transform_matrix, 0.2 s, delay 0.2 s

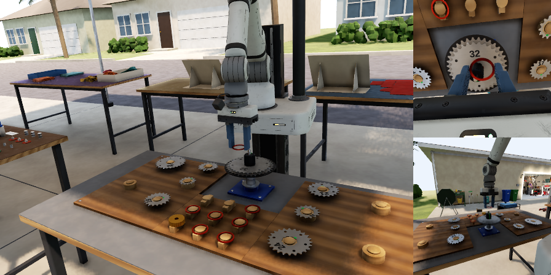R 528 67 159, 1 0 -100, -20 -98 0, 42. Base. Camera 1446 383 514, -86 -40 -32, -39 92 -9
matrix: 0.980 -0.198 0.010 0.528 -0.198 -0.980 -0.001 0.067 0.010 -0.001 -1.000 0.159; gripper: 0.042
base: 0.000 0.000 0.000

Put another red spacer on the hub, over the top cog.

matrix: 0.980 -0.199 0.006 0.501 -0.199 -0.980 0.002 0.089 0.005 -0.004 -1.000 0.147; gripper: 0.032
